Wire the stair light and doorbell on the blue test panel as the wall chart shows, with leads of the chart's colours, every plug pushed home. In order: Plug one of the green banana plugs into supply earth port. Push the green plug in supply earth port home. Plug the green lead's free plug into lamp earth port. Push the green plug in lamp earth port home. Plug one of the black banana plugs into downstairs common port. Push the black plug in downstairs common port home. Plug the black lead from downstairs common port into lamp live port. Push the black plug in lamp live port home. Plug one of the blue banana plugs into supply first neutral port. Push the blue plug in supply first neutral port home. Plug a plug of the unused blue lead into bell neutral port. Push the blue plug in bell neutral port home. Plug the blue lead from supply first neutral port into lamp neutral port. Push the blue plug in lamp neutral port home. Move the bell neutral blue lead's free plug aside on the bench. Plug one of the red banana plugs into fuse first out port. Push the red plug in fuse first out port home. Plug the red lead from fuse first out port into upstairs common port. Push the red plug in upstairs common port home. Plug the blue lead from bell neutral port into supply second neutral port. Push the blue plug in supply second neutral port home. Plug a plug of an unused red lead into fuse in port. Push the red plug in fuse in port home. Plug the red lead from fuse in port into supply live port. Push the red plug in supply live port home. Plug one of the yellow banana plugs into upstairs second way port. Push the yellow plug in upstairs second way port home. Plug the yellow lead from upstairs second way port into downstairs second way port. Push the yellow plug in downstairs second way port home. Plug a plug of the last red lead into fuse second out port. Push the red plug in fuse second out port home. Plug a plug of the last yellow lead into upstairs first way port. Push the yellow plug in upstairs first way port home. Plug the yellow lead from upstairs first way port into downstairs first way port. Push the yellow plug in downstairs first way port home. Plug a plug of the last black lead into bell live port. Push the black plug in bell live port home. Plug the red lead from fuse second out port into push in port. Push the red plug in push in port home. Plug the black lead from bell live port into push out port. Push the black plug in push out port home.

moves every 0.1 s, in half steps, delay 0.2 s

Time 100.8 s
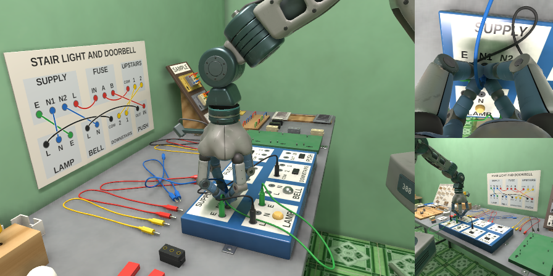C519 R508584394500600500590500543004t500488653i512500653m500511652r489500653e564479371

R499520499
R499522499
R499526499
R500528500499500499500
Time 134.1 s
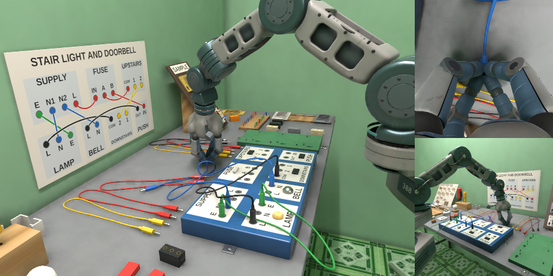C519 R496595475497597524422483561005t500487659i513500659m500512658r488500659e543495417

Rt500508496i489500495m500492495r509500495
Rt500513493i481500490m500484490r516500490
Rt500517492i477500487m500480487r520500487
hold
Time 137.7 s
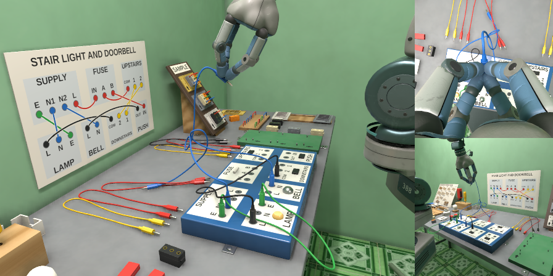C519 R512527416455588512578533553001t500488659i513500659m500508657r491500657e601468368

R519570454505500515500
R516558460503500511500e526512458
R512542470503500508500e509502462
R508536474502500507500e489488456
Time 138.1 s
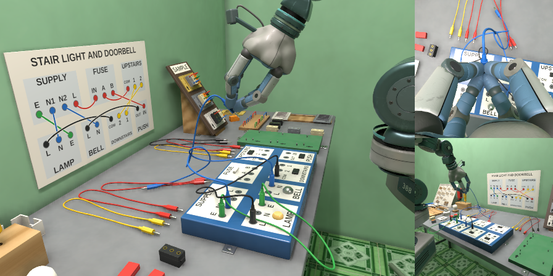C519 R516541407446583514574540554001t500488659i513500659m500508657r491500657e610472359

R508536477502500507500e481478459
R512544470502498510500e485476466
R516554463503500511500e494474483
R519564460503500514500e502478504
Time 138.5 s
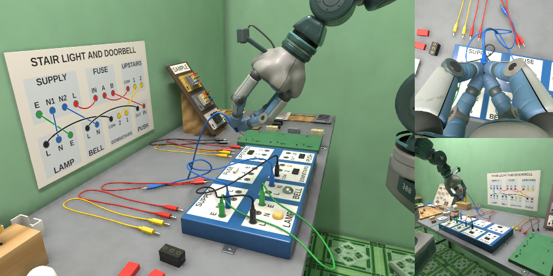C519 R518551400440578515571544555001t500488659i513500659m500508657r491500657e607468351

R520572456505500515500e503488520
R522576457505502515500e498500531
R518578461505502515500e484510540
R514576471505500513500e468522545
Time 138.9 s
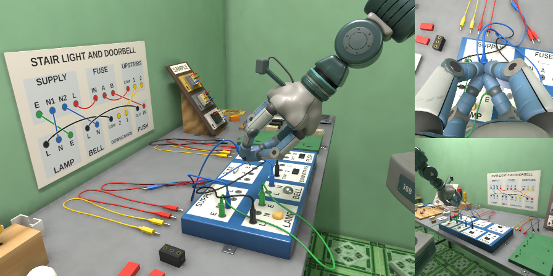C519 R522566391432571517566550556001t500488659i513500659m500508657r491500657e607465354

R510568484503500511500e464530543
R504552493e467528532
R503536497502502504500e476520519
R501522499501500501500
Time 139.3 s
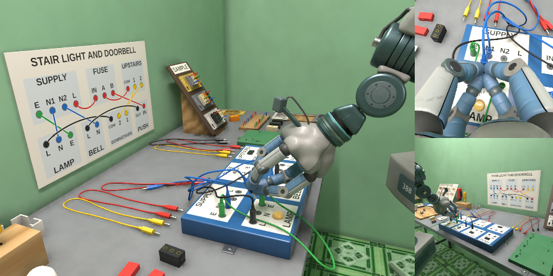C519 R523578388427566518562553557001t500488659i513500659m500508657r491500657e600470363

hold
hold
hold
hold
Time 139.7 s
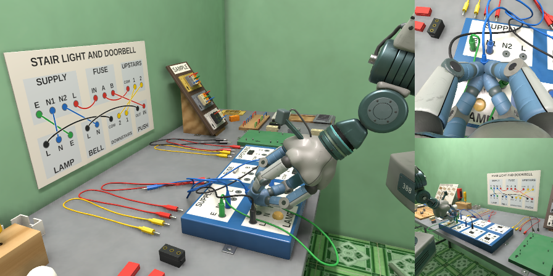C519 R524580387427565519562553557001t500488659i513500659m500508657r491500657e598472364

R499508499t500521487i468500479m500475482r526500482
R499516499t500520488i470500481m500477484r524500484
R499516499t500518490i472500483m500478486r523500486e496512504
R500510500i473500484m500479487r522500486e501508501
R503506500t500517491i474500485m500480488r521500487e506506500
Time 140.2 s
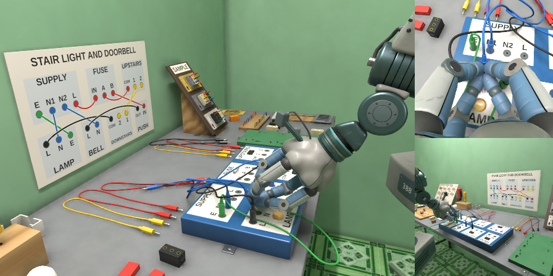C519 R523583387427566519562553557001t500488659i513500659m500508657r491500658e597474365

R503508500i475500485m500481488r520500487e501504501
R500506500e503504500
R500504500t500516491r520500488e504502498
R506502500i476500486
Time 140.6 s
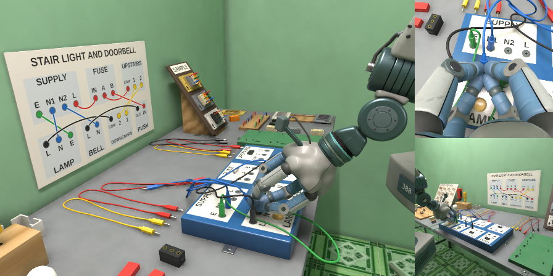C519 R524584387427565519562553557001t500488659i513500660m500509657r491500658e598475365

R510500498m500481489r519500488
R513498498
R514498497m500482489
R514500497
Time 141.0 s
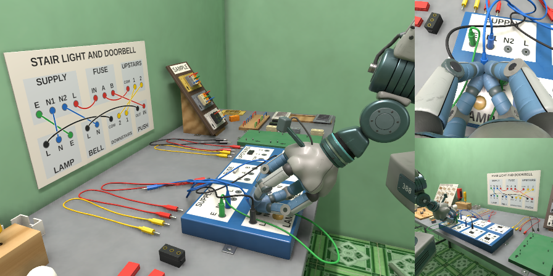C519 R525584387427565519562553557001t500488659i513500660m500509657r491500658e599475365

R513502498
R508502500
hold
hold
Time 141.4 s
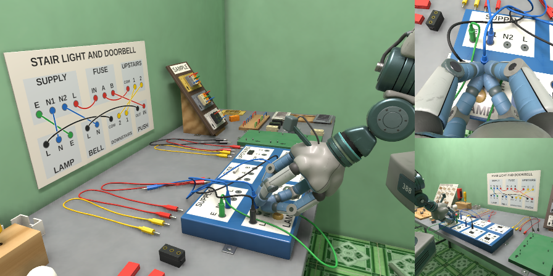C519 R527583387426565519562554557001t500488659i513500660m500509657r491500658e601474365

R503504500t500519489i471500482m500477485r524500484
R503506500t500529480i457500466m500463470r538500469
R503508500t500537470i448500449m500454453r547500453
R503510500i447500448m500454453r547500452
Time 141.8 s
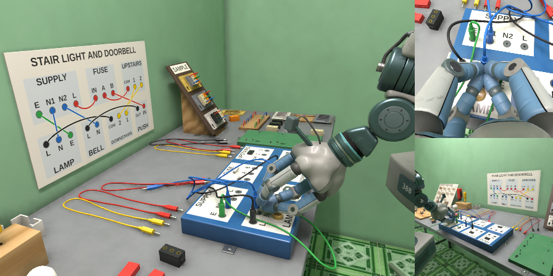C519 R528584386426565519562554557001t500489659i513500660m500508657r491500658e601475365

R501510501t500537470i447500447
R502510504t500536471i447500448m500455455r546500453
R502508504t500527480i456500463m500465469r537500468
Rt500509493i481500486m500488490r514500489
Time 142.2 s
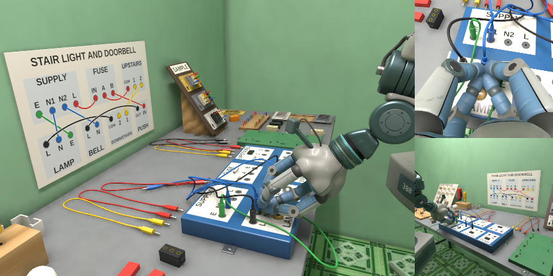C519 R528585386426565518562554557000t500490658i514500660m500507656r491500657e600475366

Rt500495499i501500496m500508500r494500499
Rt500493500i504500497m500510501r492500500
Rt500493501i505500499r493500501
hold
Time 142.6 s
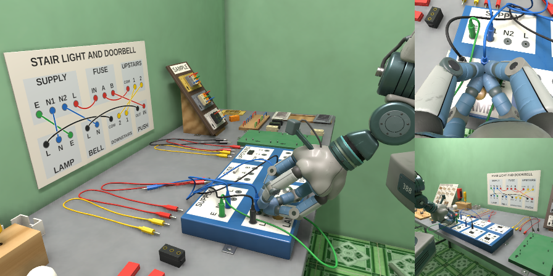C519 R528585387426565519562554557008t500486657i514500657m500513656r487500656e599476366

Rt500499500i504500501m500503501r495500502
R500502500498500496500t500497500i507500501m500507501r490500502
R497500500495502485500i508500501m500507501r488500503
R494498500492504470500t500496500i509500501m500509501r485500503
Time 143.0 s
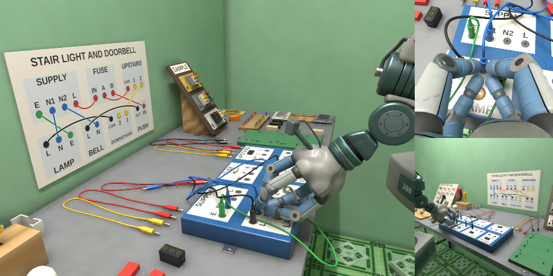C519 R528585387427565519562553557016t500482657i518500657m500517657r486500656e599475366

R490496502489504462500i508500500m500507500r485500503
R489496503489504462500t500498500m500507500r487500502
R486494506489504462500i504500501r491500502
R485492505489504462500i502500501m500502501
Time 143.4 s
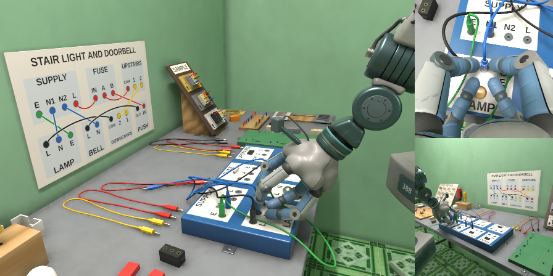C519 R527585387443580516574542553027t500478657i525500657m500524657r476500657e599471361

R483492506489504462500i498500501m500497500r497500501
R482492505488504463500i496500500m500496500r505500499
R483492503488504463500i496500500m500496500r507500499
R486494503488504463500t500503500i494500500m500495500r508500499
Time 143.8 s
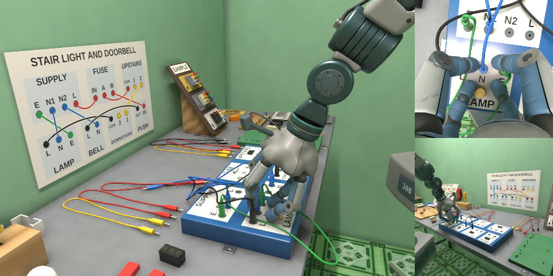C519 R525584387467594511584524548030t500477657i527500658m500526658r469500659e591471361

R490496504488504463500r506500499
R492498503486504465500t500504499i495500498m500494498r506500498
R496500502491502478500t500512494i481500491m500480490r519500491
Rt500500501i499500500m500498500r502500500
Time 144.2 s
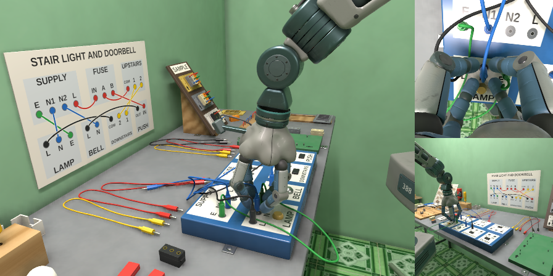C519 R523583388493600502590505544023t500480657i521500658m500522658r477500657e578474365

Rt500497502i503500502r498500502
Rt500500501i498500500m500498500r502500500
Rt500518490i474500484m500474484r525500485
Rt500531479i457500466m500457465r542500466
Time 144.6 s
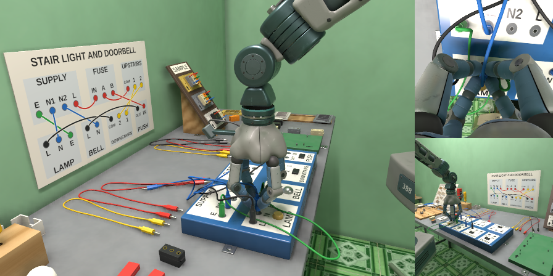C519 R523583388500600500590500543017t500481657i518500657m500518657r482500656e576475365

Rt500499501i501500501m500501501r498500501
Rt500511494i482500489m500483489r517500489
Rt500523485i466500473m500466473r534500474
Rt500530477i458500461m500458461r542500462
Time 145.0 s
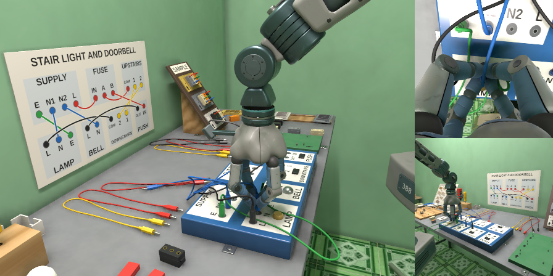C519 R523583388500600500590500543006t500486655i512500655m500512655r487500654e576475365

R500504500
R500510500e496510499
R500516500e496512502
R500518500t500528479
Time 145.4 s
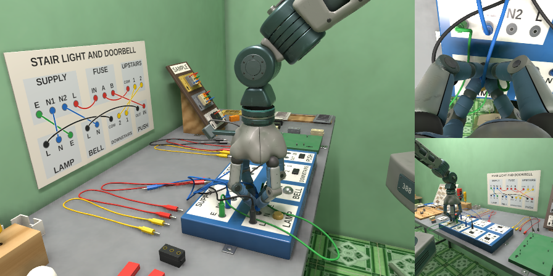C519 R523584388500600500590500543004t500488654i511500654m500511654r488500654e576476366

R500522500
R500522500
hold
hold
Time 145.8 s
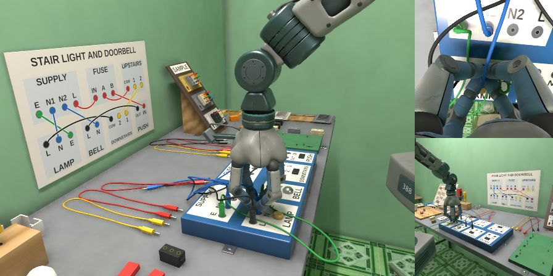C519 R523585388499600500590501543004t500488654i511500654m500511654r488500654e576476366

R499514501t500526481i461500465m500461465r539500466
R499510501t500524484i464500470m500464470r536500471
Rt500517489i473500480m500473480r527500480
Rt500503498i492500495m500493495r508500495
Rt500493503i508500503m500508503r493500503
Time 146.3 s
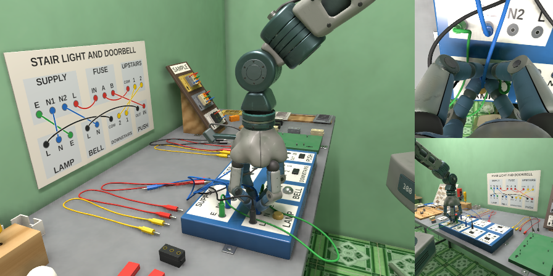C519 R523585388500600500590501543004t500487654i511500654m500511654r488500654e576476366

Rt500491504i510500504m500511504r491500504
R499508501t500491504i511500504m500511504r490500504
R500498500t500495501i507500502m500509503
R501478499t500499500i502500501m500503501r498500501
R499458499i499500500m500499500
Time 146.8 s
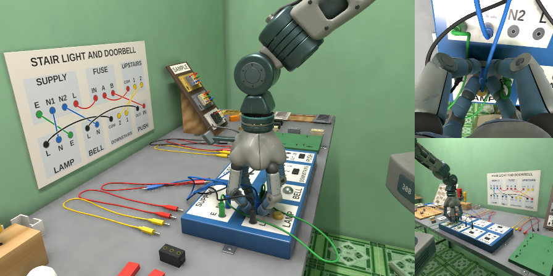C519 R523586388500600500590500543025t500478658i522500658m500522658r478500658e575477366

R497442500t500501500r501500500
R497436503m500498499
R494434506
R492434506
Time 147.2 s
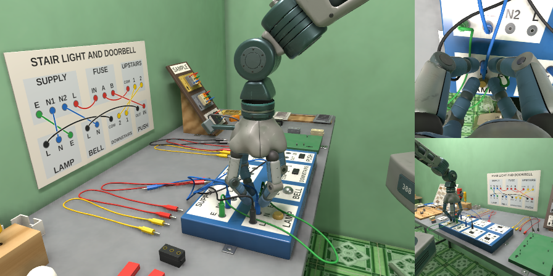C519 R522575388499600500590501543024t500479658i521500658m500522658r478500658e580473364

R485438510
R475446518501496499500
R462462528500476497500
R450478535500452497500
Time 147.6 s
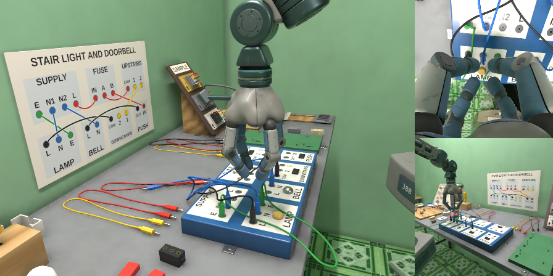C519 R520563390499600500590501543023t500479658i521500658m500521657r478500658e581471364

R446488539500422497500
R446494539500398497500
R446496539500388497500e441524530
R444498541500386497500e447526527
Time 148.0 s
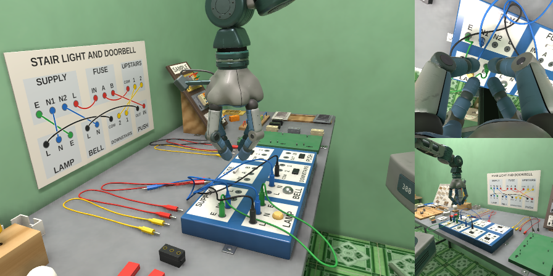C519 R508558398502600501555498583023t500479658i521500658m500521657r478500658e571474369

R446498539501384499500
R444498538501384499500
R446500539504386498500
R447502538503386500500
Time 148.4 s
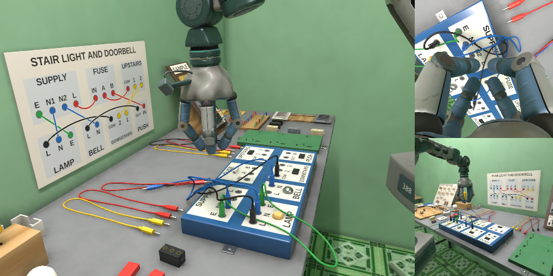C519 R498558405502600503485497599023t500479658i521500658m500521657r478500658e560478375

R447500538503386500500
R446500539504384501500
R446502539503384503500
R446502539503386503500
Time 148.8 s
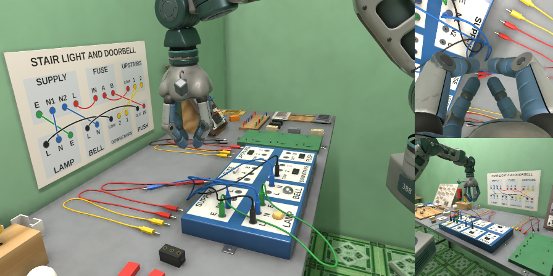C519 R485558415498600507412496546023t500479658i521500658m500521657r478500658e551481382

R447502541502386504500e471520544
R447504541502386504500e471524550
R447504541500386506500e469528562
R446508542500390506500e465534569
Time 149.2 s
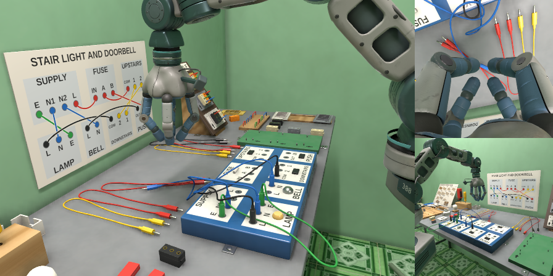C519 R474558423492600504406494465023t500479658i521500658m500521657r478500658e545485392

R447512541499408504500
R448518537499432504500t500501499i498500499r502500499
R460534531500464503500i499500499m500499500
R471550522499488501500t500501500i499500500
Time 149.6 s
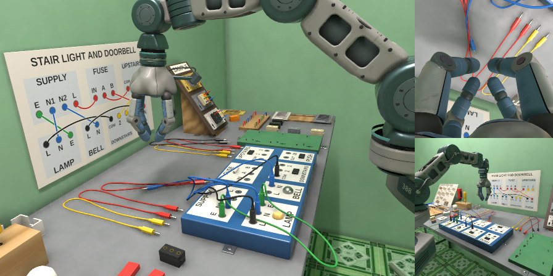C519 R462561431489599497449492415023t500479658i521500658m500521657r479500658e536494407

R480560509r501500500
R489564509
R496566504
R499562499
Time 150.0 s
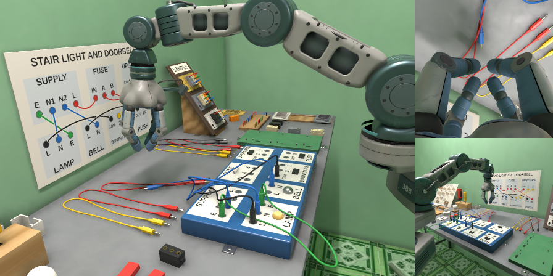C519 R458573435489599496453491412021t500480658i520500658m500520657r480500657e531502411

R500552500501500501500
R500538500
R501520499
hold
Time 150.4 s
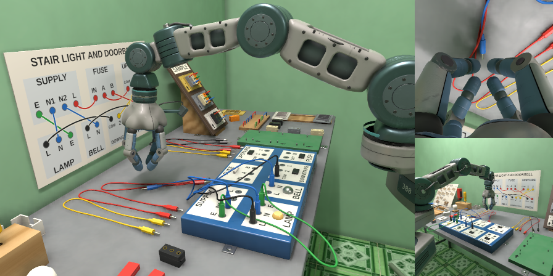C519 R457584435488599496454491412021t500480658i520500658m500520657r480500657e530505410

hold
hold
R487510493499498504500t500499500i502500500m500502500r498500500
R477520486497496506500
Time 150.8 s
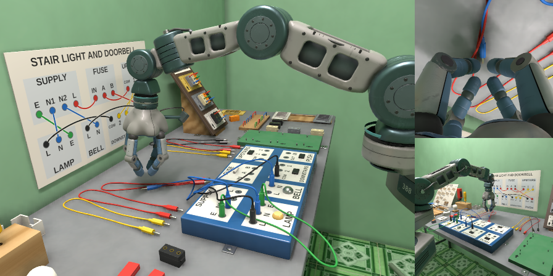C519 R457585435488599497453491412021t500480658i520500658m500520657r480500657e530505410

R473526485496496510500
R476528485495494514500t500499500
R480532486496494513500
R483534489496496510500
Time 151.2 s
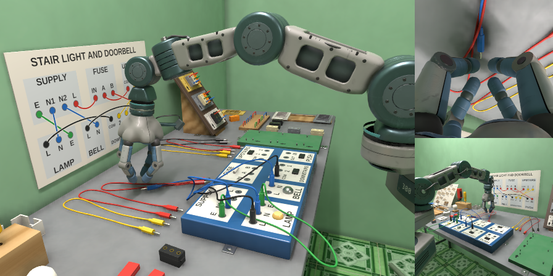C519 R452590432482598493457486411024t500479658i522500658m500522657r478500657e529508411

R487526496
R496516502e500514500
R502506504e503510497
R503502506
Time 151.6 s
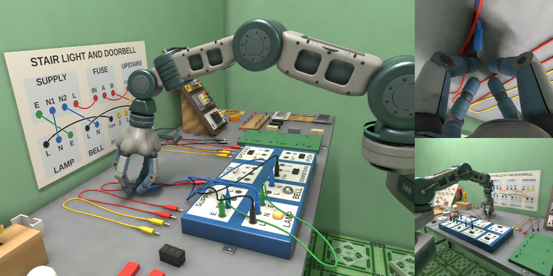C519 R449595430478597491459483410024t500478658i522500658m500522657r478500658e528512411

R506500508
R509500514
R512500511
R514500508
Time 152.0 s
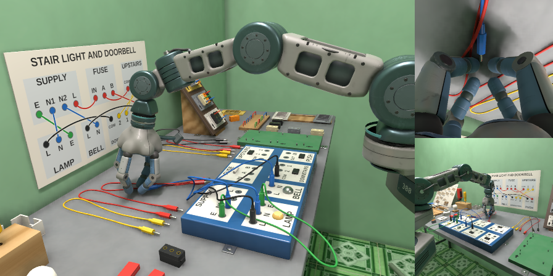C519 R451595432477597491459483410024t500478658i522500658m500522657r478500658e529512412

R517500508
R519498509
R519500507
R520500505
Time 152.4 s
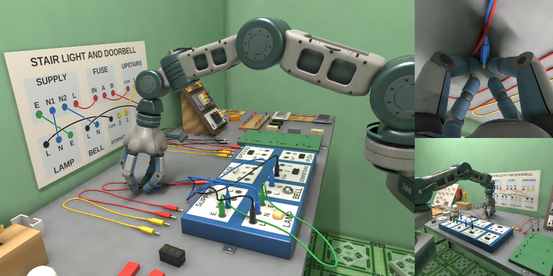C519 R454595434477597491460483410024t500478658i522500658m500522657r478500658e531510412

R521500507
R517500505
R511502503
R504500501
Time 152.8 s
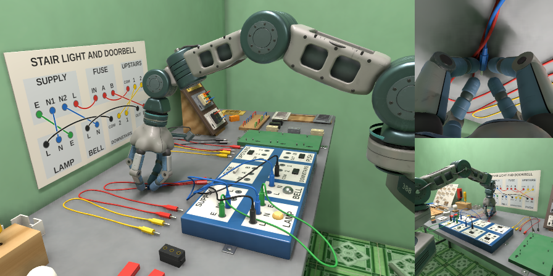C519 R458596435477597491460483410024t500479657i522500658m500522657r478500658e533507412

hold
hold
R500500503500512500500
R500500506500524500500t500505500i494500500m500495500r505500500
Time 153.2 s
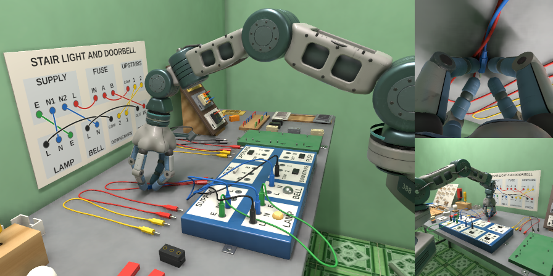C519 R459596436477597492459483411024t500479657i522500658m500522657r478500658e533507411

R500500503500518500500
Rt500505500i494500500r505500500
Rt500505500i494500500m500495500r505500500
Rt500505500i494500499m500495500r505500500
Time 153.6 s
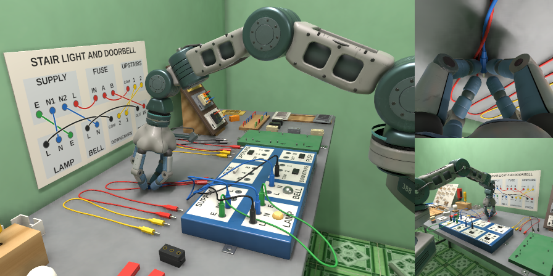C519 R459596436477597494450483415015t500483658i517500658m500517657r483500658e533506410

Rt500506500i493500499m500495500r505500500
Rt500506499i493500499m500495500r505500500
Rt500507499i493500499m500495500r505500500
Rt500508499i492500499m500495500r506500500
